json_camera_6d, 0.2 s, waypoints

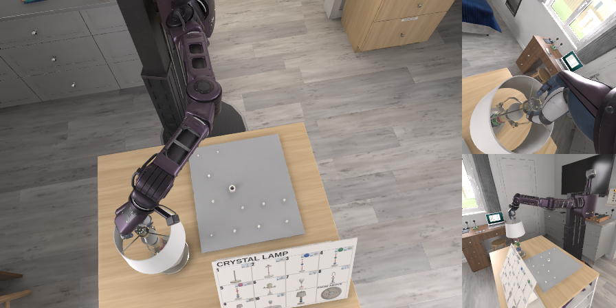R -228 189 840, 3 41 91, -85 49 -19, 24, tips 12 14 104, 12 64 105, 6 37 59, -9 34 52, -18 33 47. Base. Camera 1248, -3 -42 -91
{"arm": {"position": [-0.228, 0.189, 0.840], "rotation": [0.524, 0.768, -0.369, -0.851, 0.489, -0.193], "gripper": 0.024, "thumb": [0.012, 0.014, 0.104], "index": [0.012, 0.064, 0.105], "middle": [0.006, 0.037, 0.059], "ring": [-0.009, 0.034, 0.052], "little": [-0.018, 0.033, 0.047]}, "base": [0.000, 0.000, 0.000]}

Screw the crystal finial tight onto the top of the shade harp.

{"arm": {"position": [-0.227, 0.188, 0.840], "rotation": [0.848, 0.469, -0.246, -0.529, 0.778, -0.339], "gripper": 0.019, "thumb": [0.012, 0.017, 0.104], "index": [0.012, 0.061, 0.105], "middle": [0.006, 0.037, 0.062], "ring": [-0.009, 0.034, 0.054], "little": [-0.018, 0.033, 0.047]}, "base": [0.000, 0.000, 0.000]}
